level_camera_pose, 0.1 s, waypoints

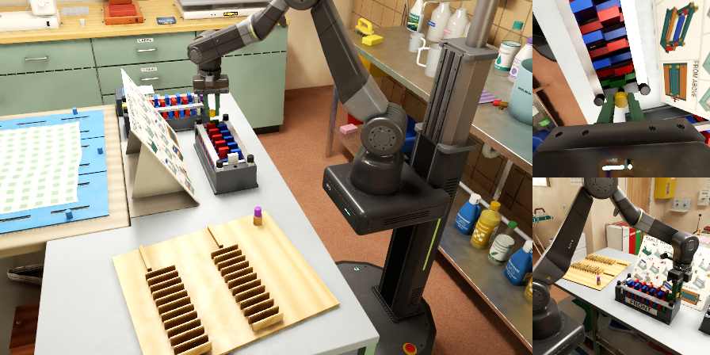R -161 662 1332, 0 100 0, -99 0 -16, 23. Base. Camera 1630, 2 57 82, 100 -3 0
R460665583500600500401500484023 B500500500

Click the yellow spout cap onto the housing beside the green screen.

R460667583500600500401500484000 B500500499
